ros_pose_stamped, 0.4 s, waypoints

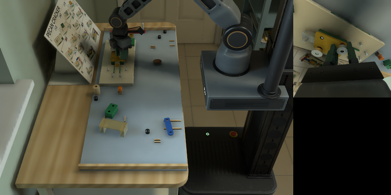R 538 -98 81, 0 0 -100, -62 79 0, 27. Base. Camera 376 1151 1025, 3 -71 -70, -100 -2 -2
pose: {position: {x: 0.5378, y: -0.0979, z: 0.0807}, orientation: {x: -0.328, y: 0.945, z: 0.002, w: 0.002}}
gripper: {position: 0.0274}
base: {forward: 0.0000, left: 0.0000, turn_left: 0.000}

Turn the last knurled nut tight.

pose: {position: {x: 0.5381, y: -0.0969, z: 0.0823}, orientation: {x: -0.043, y: 0.999, z: 0.002, w: -0.001}}
gripper: {position: 0.0004}
